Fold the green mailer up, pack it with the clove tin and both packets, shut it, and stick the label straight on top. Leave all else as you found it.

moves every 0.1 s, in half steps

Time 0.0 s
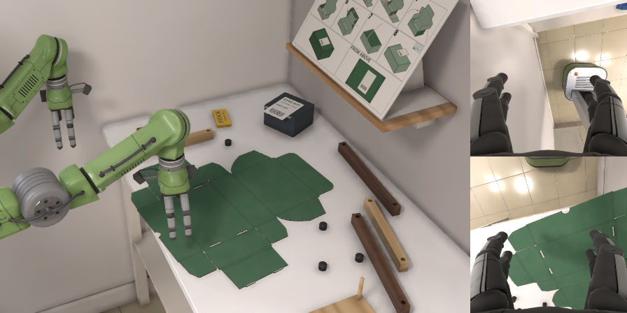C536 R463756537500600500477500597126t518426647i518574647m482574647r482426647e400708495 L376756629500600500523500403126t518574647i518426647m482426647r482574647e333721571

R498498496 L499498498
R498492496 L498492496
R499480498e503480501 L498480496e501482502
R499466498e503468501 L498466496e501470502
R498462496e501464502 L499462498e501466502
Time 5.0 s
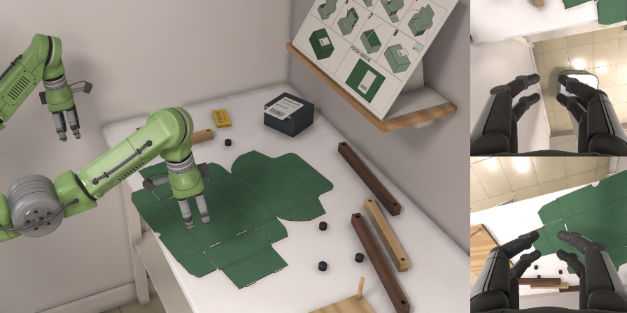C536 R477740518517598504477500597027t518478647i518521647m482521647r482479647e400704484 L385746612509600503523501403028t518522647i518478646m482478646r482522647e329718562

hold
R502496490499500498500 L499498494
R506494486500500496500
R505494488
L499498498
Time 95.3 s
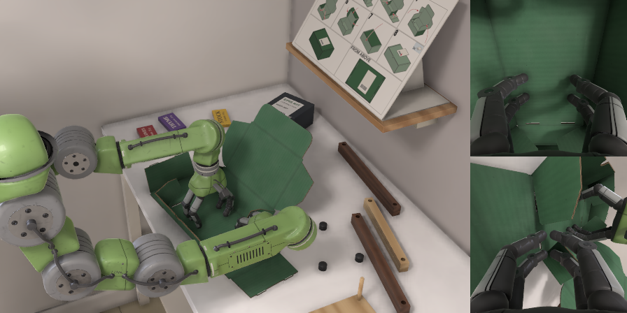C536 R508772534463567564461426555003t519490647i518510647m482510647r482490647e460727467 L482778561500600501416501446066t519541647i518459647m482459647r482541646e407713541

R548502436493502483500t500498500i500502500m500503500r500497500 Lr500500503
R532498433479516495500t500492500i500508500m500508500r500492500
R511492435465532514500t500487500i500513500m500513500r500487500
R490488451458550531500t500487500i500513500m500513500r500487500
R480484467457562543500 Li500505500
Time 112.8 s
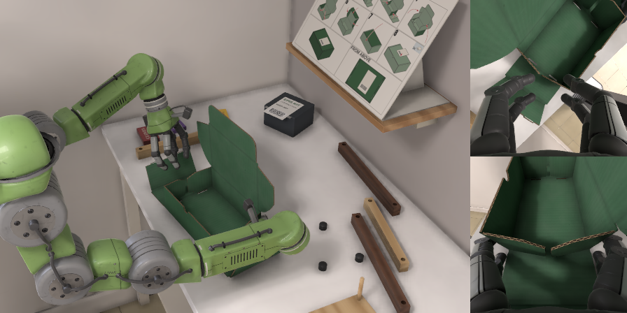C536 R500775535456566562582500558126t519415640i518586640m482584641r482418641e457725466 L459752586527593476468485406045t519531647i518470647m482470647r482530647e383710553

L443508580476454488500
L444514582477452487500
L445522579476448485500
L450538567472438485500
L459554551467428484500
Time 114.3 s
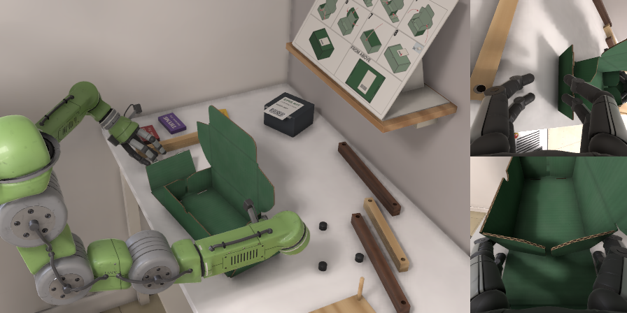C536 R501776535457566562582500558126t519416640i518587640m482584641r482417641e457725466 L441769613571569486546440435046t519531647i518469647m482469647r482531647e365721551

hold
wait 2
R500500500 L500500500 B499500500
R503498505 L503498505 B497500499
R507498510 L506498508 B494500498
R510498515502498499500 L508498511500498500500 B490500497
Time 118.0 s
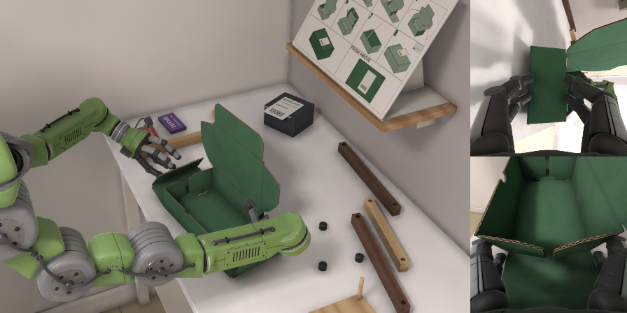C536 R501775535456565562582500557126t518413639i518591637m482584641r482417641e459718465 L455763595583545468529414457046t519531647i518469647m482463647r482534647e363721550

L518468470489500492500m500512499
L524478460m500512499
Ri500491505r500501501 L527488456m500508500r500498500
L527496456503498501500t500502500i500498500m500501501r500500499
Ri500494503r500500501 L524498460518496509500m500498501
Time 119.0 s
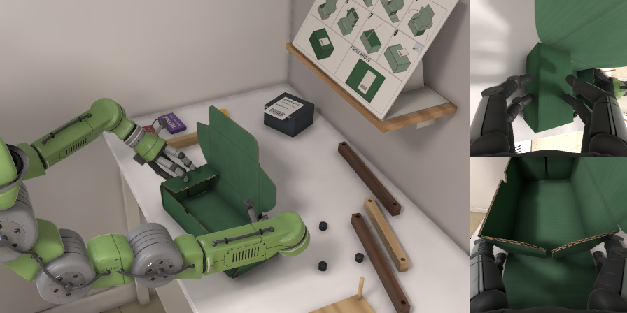C536 R501776535456565562582500558126t518416640i518587639m482584641r482417641e459719465 L465760580572568491546442433053t519535647i518466647m482466646r482534646e362720535

L509510484545498526500
L507512487544498527500t500497500i500503500m500499500r500497500
L504514491543498525500t500496499i500506499m500505499r500495499
L502516495539498522500t500494499i500509498m500509499r500492499
L498518496533498519500m500509499r500493499
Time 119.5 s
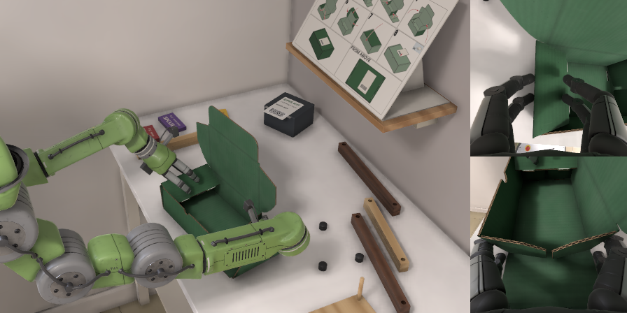C536 R501776535456565562582500558126t518415640i518587639m482584641r482417641e459719465 L466764578556581519556481419042t519529646i518471646m482469646r482531646e363719530

L499518498525500514500t500495499i500508499m500509499r500491499
L497518499517500511500t500496499i500507499m500508499r500491499
L496520500512500510500t500498499i500505499m500504499r500493499
L496526502510500510500i500505499
L495532503509500509500
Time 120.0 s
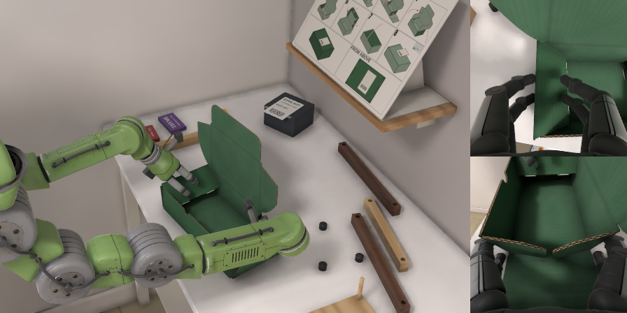C536 R500776535456565562582500557126t518416640i518588639m482584641r482417641e459719465 L467765578550581530557495418037t519525645i518472646m482473645r482530644e364720529

L493536504508500507500
L491538505506500508500t500500501m500504500
Ri500495503 L490538507504502507500
L490538510501506506500
L486538512497508504500r500492501
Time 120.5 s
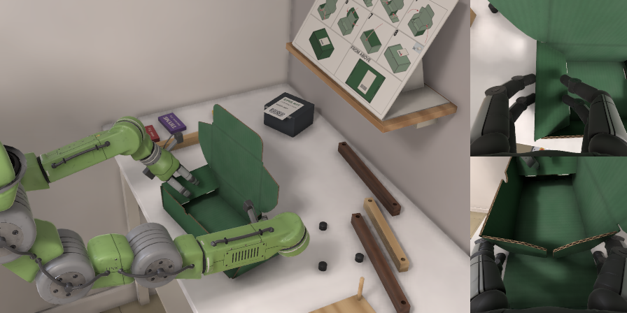C536 R500776535456565562582500558126t518416641i518588638m482584641r482417641e459719465 L466765578551581529555495417036t519525646i518473645m482474646r482532644e365720529

L484538513496508502500
L484538513496508502500
L482536514496508502500
L483534511498506501500
L484534508499504503500
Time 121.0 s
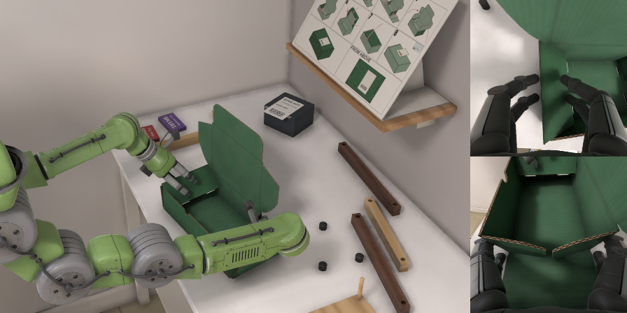C536 R500776535456565562582500557126t518416640i518588639m482584641r482417641e459719465 L466766580557580520550486415032t519525646i518477645m482476645r482537645e363720530

hold
L487534505
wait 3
L488536504
L488538504
Le499516498
hold
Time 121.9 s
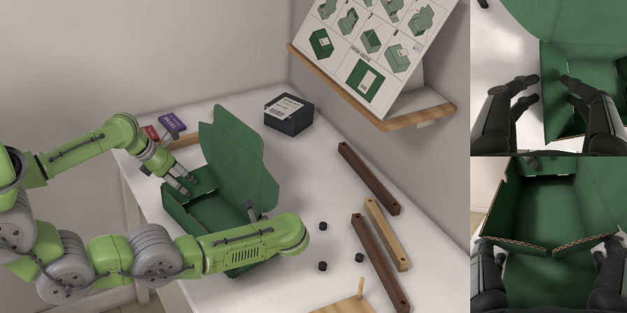C536 R500776535456565562582500557126t518416640i518588639m482584641r482417641e459719465 L466766580558579519550485415032t519525646i518477645m482476645r482539645e363721530

hold
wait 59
Re500498500 L489524497500498504500t500501500i500499500m500499500r500485500e498514496
L493514490495494503500t500504500i500495501m500495500r500489500
L497500486491492500500t500509501i500489502m500490501r500495501
L498488483489490497500t500509501i500488502m500489501r500500501
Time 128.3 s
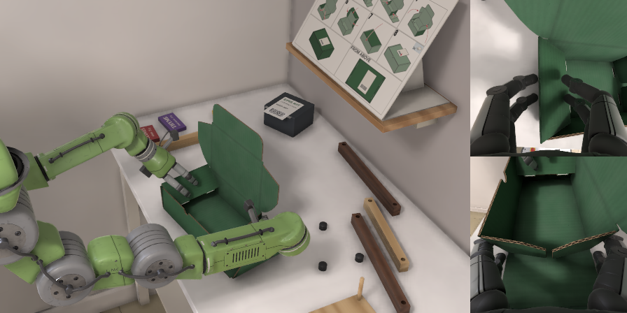C536 R501776535456565562582500558126t518415640i518587639m482584641r482417641e459719465 L466767579557580517553480418040t519529646i518473646m482472646r482534646e363722530

L499478485488492495500
L499474489487494493500
L498482496487496493500
L499488498488498490500
L498492501488500490500
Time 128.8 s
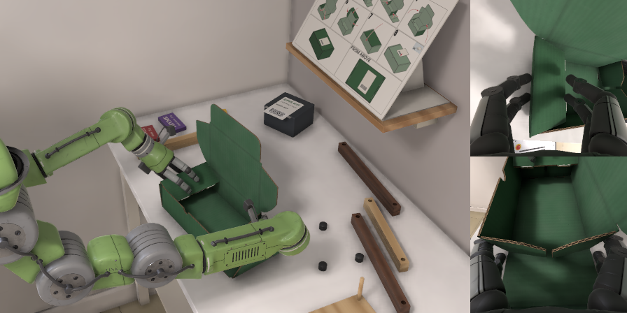C536 R500775535456565562582500558126t518415640i518587639m482584641r482417641e459719465 L466762576561578511555467423054t519535647i518465647m482462647r482535647e361721530

L498494501488500490500m500504500
Lm500505500
Lm500506500
hold
Lm500508500
Lm500508499
Lm500509499
hold
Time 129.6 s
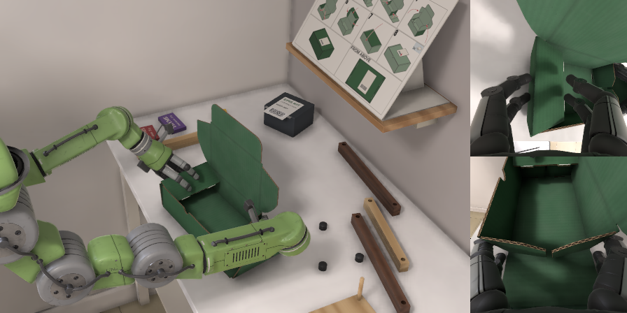C536 R501775535456565562582500558126t518415640i518587639m482584641r482417641e459719465 L466761576564576507554461425055t519535647i518465647m482462647r482535647e361721530

Lm500509499
Lm500509499
Lm500510499
hold
Rt500502501i500497501
Rt500501501i500499501 Lm500510499
Rt500499500i500501500 Lm500510498
Rt500499499i500501499m500502499r500498499 Lm500510498
Rt500498498i500501498m500503498r500497498 Lm500510498
Rt500498498i500502498m500504497r500496497
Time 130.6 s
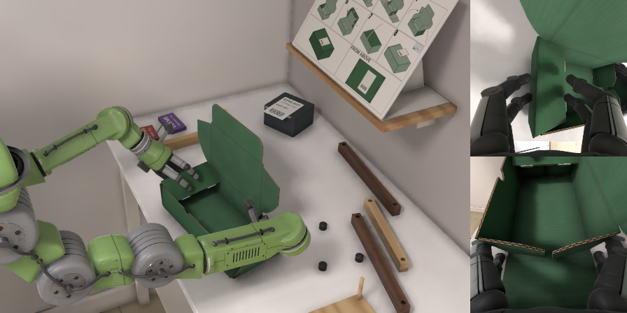C536 R501776535456565562582500558126t518412638i518589638m482585640r482416640e459719465 L466761577564576507554461425055t519535647i518465647m482465646r482535647e361721530

Rt501498498i500504497m500504497
Rt501499499 Lm500508499
Ri500502499
Lm500506500
hold
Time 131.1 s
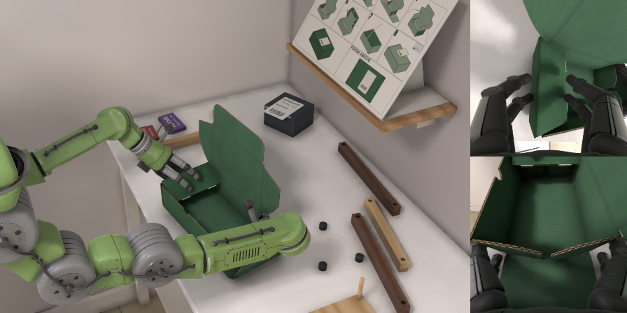C536 R501776535456565562581500558126t518409635i518593635m482589637r482413638e459719465 L466761576564576507554461425055t519535647i518465647m482467646r482535647e361721530

Ri500499500 Lm500505500
hold
Rt500502501 Lt500499500i500501500m500506500r500499500
L498502496502500504500
Rt500502502 L499506494507500505500t500498500i500502500m500504500r500498500e506506499
Rt500502502 L501508493510500506500t500495499i500508499m500509498r500493499
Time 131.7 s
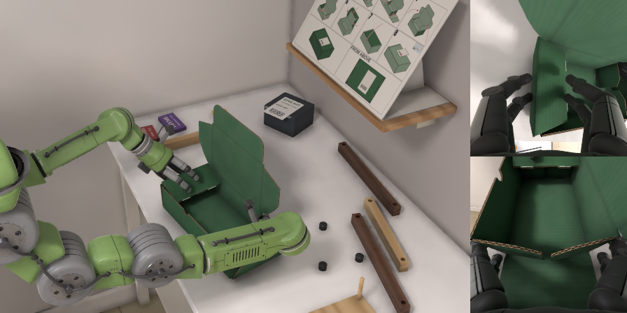C536 R501776535456565562581500558126t518409635i518592635m482589637r482413638e459719465 L466762576562578509555465424052t519534647i518466647m482466647r482534647e361721530

L502508495511500508500t500489497i500517496m500518495r500484496
Rt501503502 L500506496514500509500t500481494i500528491m500531490r500472491
L500508496516500509500t500482494i500527490m500532489r500472490
L500508496519498510500t500506503i500492503m500497502r500507503
Rt501504503 L501506493518498509500t500511505i500485505
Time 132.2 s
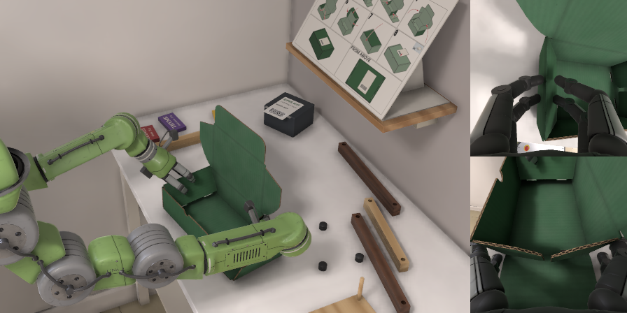C536 R501776535456565562581500559126t518409636i518592635m482589637r482413638e459719465 L466765576556580520557480421024t519521644i518481644m482477645r482518644e362722529

Rt501505503 L499508494516500509500i500482506m500489504r500518506
L496510497515500510500t500501501i500493502m500497501r500510503
L497512499515500510500t500499500i500501500m500501501
L497514499512500510500i500505499r500501501
L498508501508500507500m500503500r500498500
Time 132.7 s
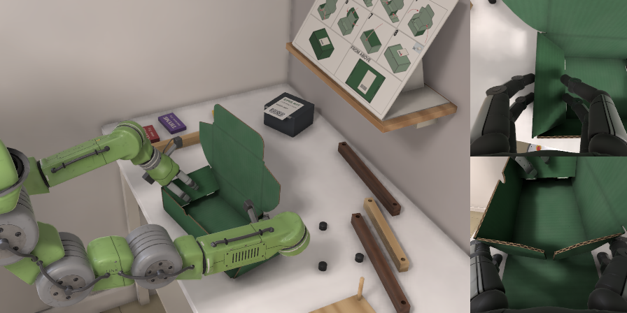C536 R500776535456565562582500558126t519412637i518592635m482589637r482413638e459720465 L466768576549582530558495419038t519526646i518472647m482471648r482532648e364723528

Rt500500499 Lm500503499r500497500e505528502
Lr500496499e503528501
Li500503499m500502499r500495499
Rt500499500 Lm500502499r500494499
Rt500497499m500499501r500499500 L497500499i500502499r500496499
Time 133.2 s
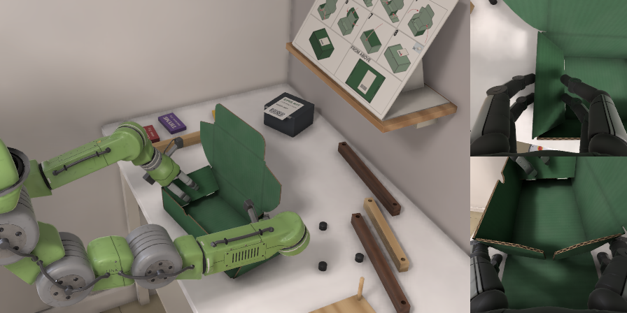C536 R501776535456565562582500558126t519411636i518592635m482589637r482413638e459720465 L466768576548582531558496419037t519526646i518473647m482473647r482530648e364725528

Rt500500501i500494503m500494503r500504502 L498504501503500501500t500495499i500509498m500510498r500489497
Rt500503501i500492504m500492504r500507503 L500510500506498503500t500488496i500519494m500520494r500479493
Rt500504502m500492504r500507503 L500510500t500479492i500532487m500532487r500466486
Rt500502501i500497502m500497501r500502501 L500510500504500503500t500472486i500541477m500542476r500458477
Rt500503502i500496502m500498501r500501501 L500506500500502500500t500480489
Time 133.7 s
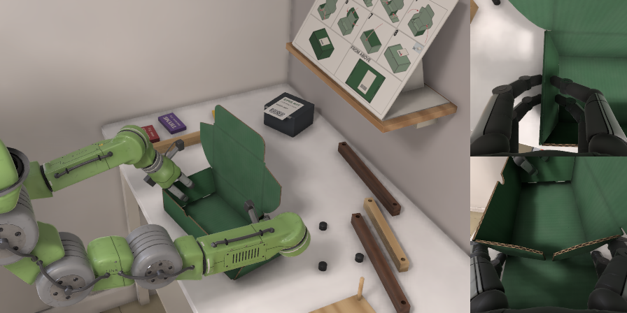C536 R501776535456565562582500558126t518411636i518589636m482581641r482418640e459720465 L466770577546582534559501419007t519508640i518486642m482485643r482517644e365726528

Ri500495503m500498501r500502501 L497502499496506497500t500486493i500533481m500534480
Rt500504503r500502502 L496502502493508495500
Rt501502502i500497503m500500501r500501501 L493502504490508494500t500486492m500532481
Rt501501501i500499501m500503499r500498499 L494502506490508494500i500531483m500531482
Ri500499501m500504499r500497499 L492502506490506494500t500484491i500530483
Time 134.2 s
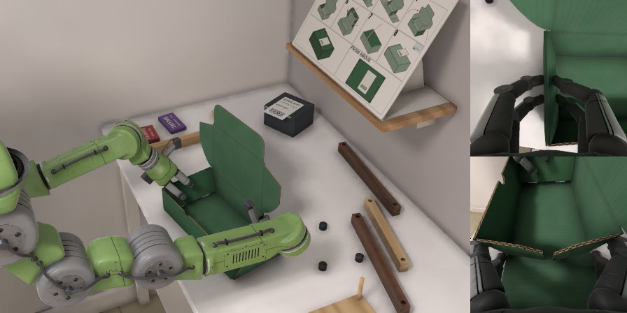C536 R501776535456565562582500558126t519411637i518590636m482581642r482418641e459720465 L465770578552581526554493416006t519510641i518488642m482488642r482518645e363726528

Rt500501500i500499500m500504498r500496498 L494502506493506495500i500529484m500529484r500463478
Ri499500500 L495502503495504498500
Rt499500500m500502498r500498499 L496504502496502500500
Rm500502499r500498499
Rt500500501m500502499 L496508500
L496510500t500482490i500527485m500527485r500463477
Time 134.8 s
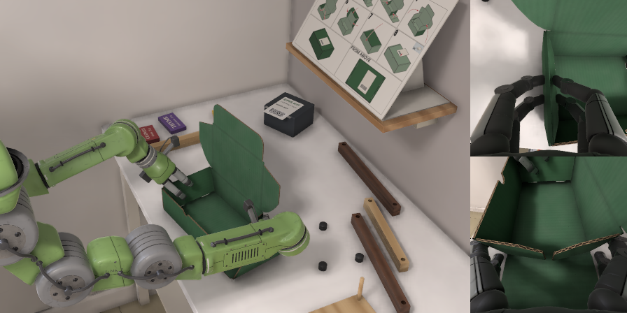C536 R500776535456565562582500558126t518410636i518590636m482586639r482414639e459720465 L465770579554581523552489415006t519511642i518489642m482488642r482518645e362726529

hold
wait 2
L496508500t500490496i500514494m500515494r500479491
L497504499t499500500i500501500m500501500r500499500
L497502499t500501500i500499500m500499500r500501500
L497502499t500501499i500499500m500499500r500501499
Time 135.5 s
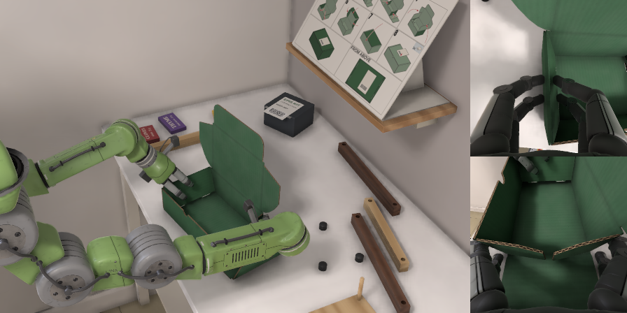C536 R500776535456565562582500558126t518410636i518590636m482586639r482414639e459720465 L465769578554581523552489415010t518513642i518487642m482486643r482522646e362726529

L497502499t500501500i500499500m500499500r500500499
Lt500502500i500498500m500498500r500500499
Lt500503500i500498500m500498500r500500499
Li500498500m500498500
Lt500501500
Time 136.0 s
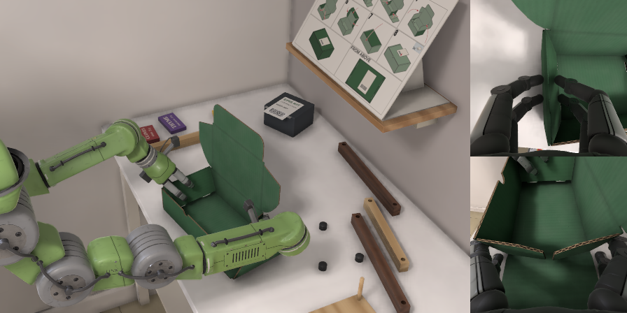C536 R501776535456565562582500558126t518410636i518590636m482586639r482414639e459720465 L465770578554581522552489416016t519516642i518484642m482484643r482524645e362726529

Lt500499500
Lt500504505i500497504m500497504r500503502
hold
Lt500503503m500499503
Lt500497501i500502501m500503501
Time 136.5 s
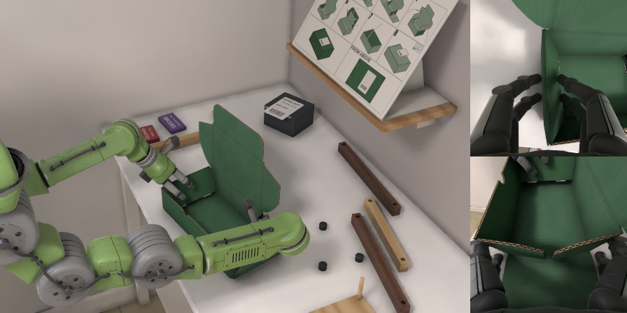C536 R500776535456565562582500558126t518410637i518590636m482586639r482414639e459720465 L465770578554581522552489416023t519520646i518481646m482481647r482527647e362726529

Lt500495500i500504500m500505500
Li500504500m500505500
Lt500495500i500504500m500505500
Rt500501500 Lt500500499i500501500m500500499
Lt500488495i500516493m500518492r500481494
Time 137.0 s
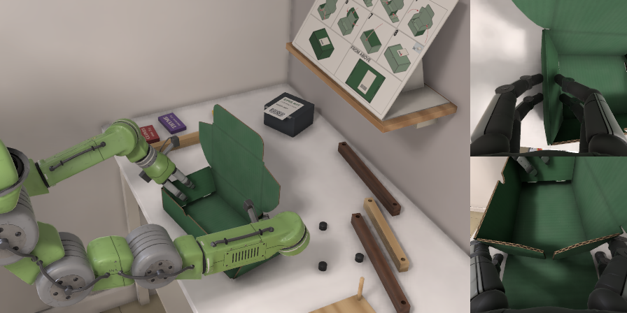C536 R500776535456565562582500558126t518410636i518590636m482586639r482414639e459720465 L464770578554581522552489415016t519516647i518484647m482484647r482527647e362726529

Lt500476487i500532482m500533481r500464484
Lt500468481i500542471m500543470r500455474
Li500538474m500540473r500461478
L499496498i500536476m500538475
Lr500464479
hold
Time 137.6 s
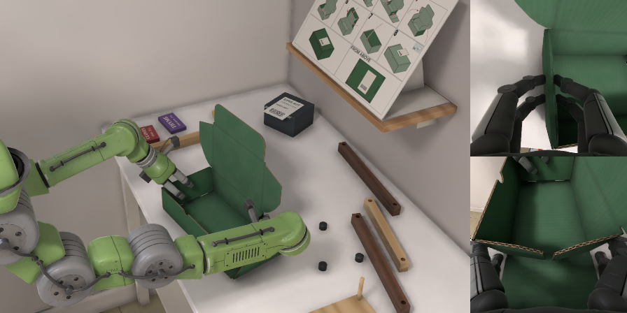C536 R501776535456565562582500558126t518410636i518590636m482586639r482414639e459720465 L464770579554581523552489415007t518512645i518490644m482490644r482518645e362726529

hold
L499502498
L499506498
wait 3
Lt500476487i500529483m500530483r500471485
Lt500482491i500521490m500522490r500480491
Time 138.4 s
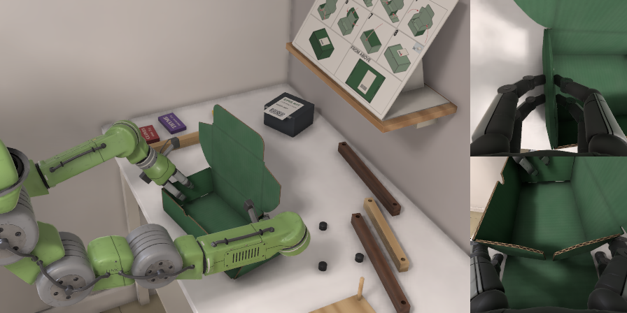C536 R501776535456565562582500558126t518410636i518591636m482586639r482414639e459720465 L465771578554581523552489415007t518512645i518490644m482490644r482518645e362726529

Lt500487494i500514494m500515494r500487495
Lt500490496i500510496m500511496r500491497
Lt500492497i500508497m500509497r500494498
Lt500493497i500506498m500507498r500496498
Lt500494498i500504499m500504499r500498499
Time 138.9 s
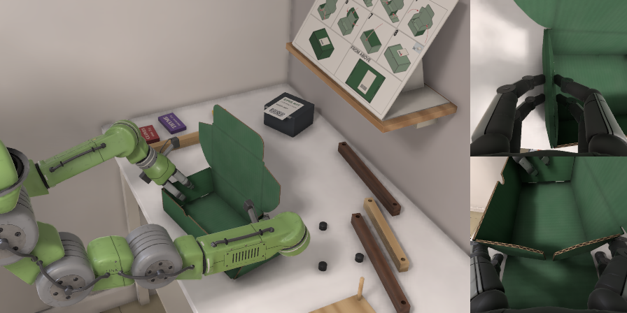C536 R501776535456565562582500558126t518410636i518591636m482586639r482414639e459720465 L465770578554581523552489415009t518513646i518489644m482489645r482520645e362726529

Ri500500501 Lt500495498i500503499m500504499r500498499
Rt500499500i500501500 Li500502499m500503499r500498499
Rt500498499i500501499m500502499r500498499 Lt500495498r500499499
Rt500497498i500502499m500503498r500497498 Li500502500r500499500
Rt500497497i500503498m500504497r500496497 Lt500496499
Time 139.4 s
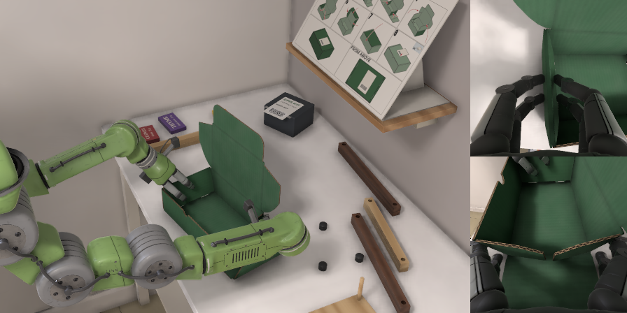C536 R501776535456565562582500558126t518408635i518592635m482587638r482413638e459720465 L465770578554581522552489415011t518514646i518487645m482487645r482521645e362726529

Rt500494494i500507496m500508494r500492494 Lm500503500
Rt500492493i500508495m500513492r500488492
Rt500495495i500507495
Ri500503498r500493496 Lt500495498
L498504501
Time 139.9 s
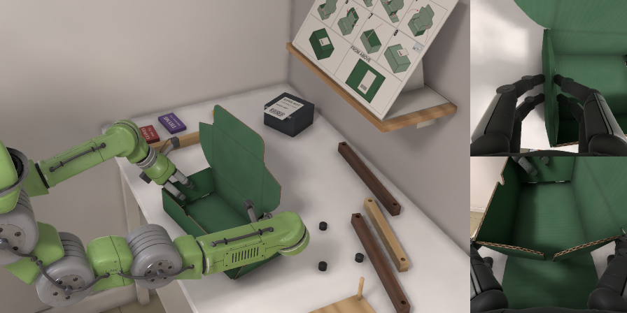C536 R500776535456565562582500558126t518401628i518601629m482601629r482399630e459720465 L465770578554581522552489415011t518514646i518487645m482487646r482522646e362726529

Li500502500
Lt500496498
hold
R501496497
R512480485500498500500
R524462469500496500500t500504505i500497502m500498502r500503502
R521456455t500510509i500491505m500491505r500509505
R508462446t500513511i500487508m500488507r500513508
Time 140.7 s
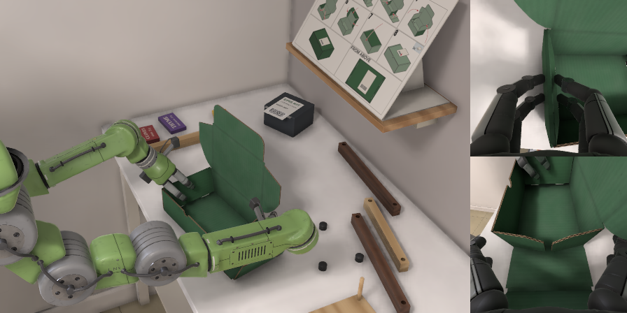C536 R504770530456565561581500559126t518404632i518598632m482599631r482402631e461716463 L465770578554581522552489415011t518514646i518487646m482488646r482522646e362726529

R489466454499500498500t500513510i500488508m500489506r500512508
R480462467496500497500t500512508i500489508m500490507r500512508
R479454486491498496500t500512507i500488508m500488508r500512508
R484446499486498491500t500510506i500487508m500488508r500513508
R486448507485498490500t500508504i500486506m500487507r500512506
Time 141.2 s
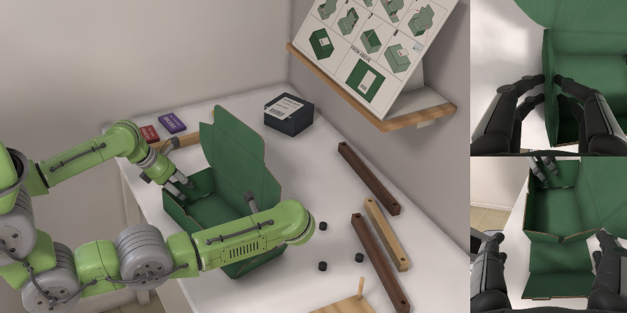C536 R501759523459571557581500559126t518424645i518580643m482581643r482420643e455714459 L465770578554581522552489415011t518514646i518487646m482487646r482522646e362726529

R484452513485500488500t500506501i500487503m500487504r500512503
R480460522483500489500t500506500i500488501m500488502r500512501
R475468534484500491500i500489500m500489501r500512500
R470478545484500491500t500503500i500489500m500488500r500512500
R466484555482500491500t500505500i500488500m500489500r500512500
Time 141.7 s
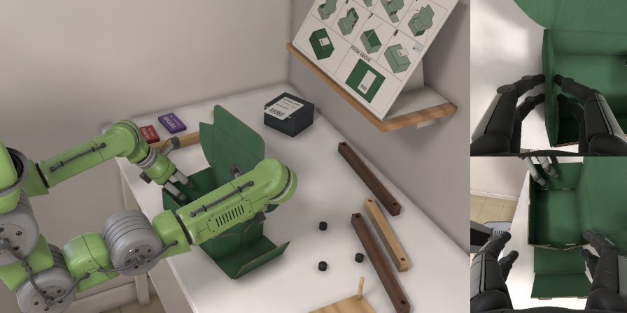C536 R496750529466582546581500559112t518432647i518561647m482563647r482439647e450709464 L465770578554581522552489415011t518514646i518487646m482487646r482522646e362726529

R463488563484500491500t500510500i500488500m500489500r500512500
R463490567485500490500t500510500i500488500m500489500r500512500
R464494564485500490500t500510500i500488500m500489500r500512500
R468494560489498488500t500509500i500488500m500489500r500512500
R473496555493494488500t500509500i500488500m500489500r500512500
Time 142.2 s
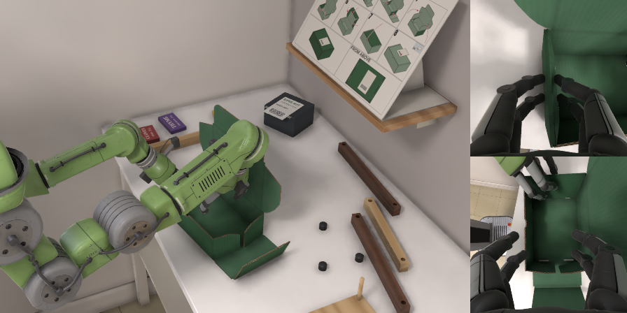C536 R488748545474590534581501559080t518446647i518543647m482546647r482457647e446706475 L465770578554581522552489415011t518514646i518487646m482488646r482522646e362726529

R478498548500486487500t500509500i500488500m500488500r500512500
R483500541509470486500t500510500i500488500m500488500r500512500
R485500535518456483500t500510500i500488500m500488500r500512500
R487500534525444482500t500510500i500488500m500488500r500512500
R487500532528436481500t500512500i500488500m500487500r500512500
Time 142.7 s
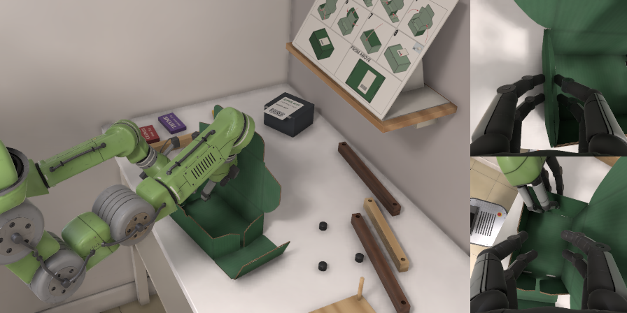C536 R483748556476590536559484580048t518461647i518526647m482529647r482474647e445708481 L465770578554581522552489415011t518515646i518487646m482488646r482522646e362726529

R492500532531434481500t500512500i500494500m500488500r500505500
R492502532531434481500t500512500i500494500m500493500r500507500
R492502532529442482500t500513500i500494500m500494500r500506500
R490502532526450481500t500513500m500494500
R489502535527454479500t500512500i500494500m500494500r500505500
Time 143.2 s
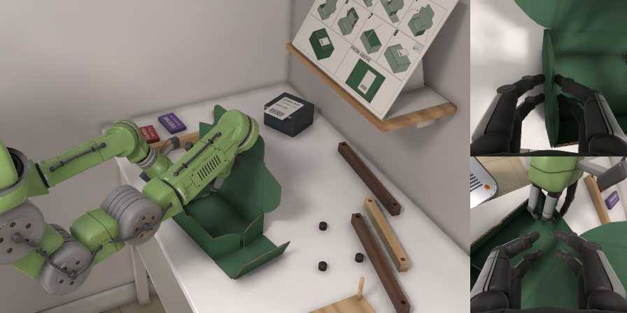C536 R481749565469585543506456590018t518481647i518515647m482517647r482485647e447710484 L465770578554581522552489415011t518515646i518487646m482488646r482522646e362726529

R490502537527458479500t500506500m500495500
R490502537527460479500t500504498i500494498m500494498r500506498
R490504537526462477500t500502500i500499500m500498500r500501500
R492504536526468477500t500501500
R491504534524472481500
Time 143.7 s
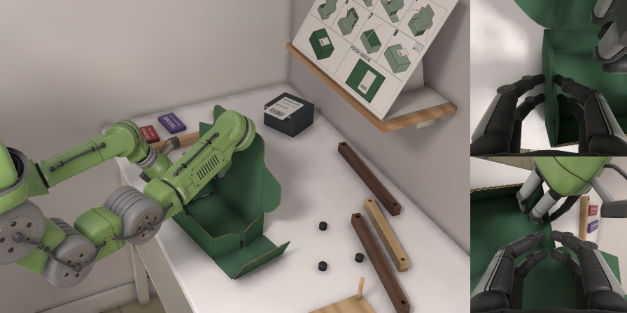C536 R479750576468580551466440572006t518488647i518511647m482511647r482489646e447714488 L465770578554581522552489415011t518515646i518487646m482488646r482522646e362726529

R492504532517480484500i500501500
R493506529510488490500
R493508524505494493500
R492508520
R490510515498502496500
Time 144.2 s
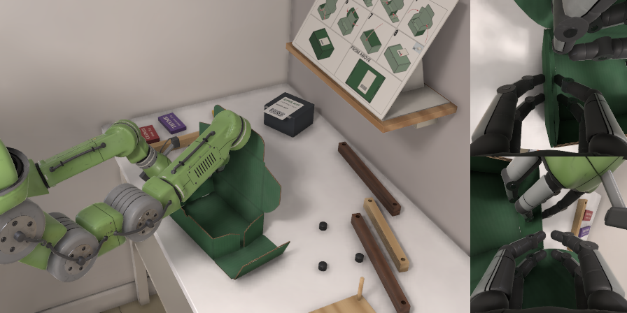C536 R477752583469578555453438562007t518488647i518511647m482511647r482488647e446714491 L465770578554581522552489415011t518515646i518487646m482488646r482522646e362726529

R489510513496502497500
R489510513495500498500
R490510512495500498500
R492506506
hold
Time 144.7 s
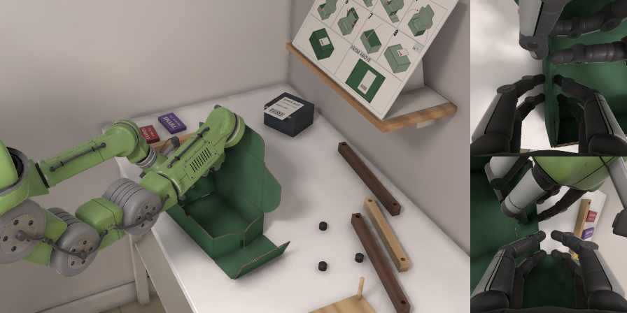C536 R475755586471580552452441565007t518488647i518511647m482511647r482488647e445713494 L465770578554581522552489415011t518515646i518487646m482488646r482522646e362726529

hold
hold
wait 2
R500498496
hold
hold
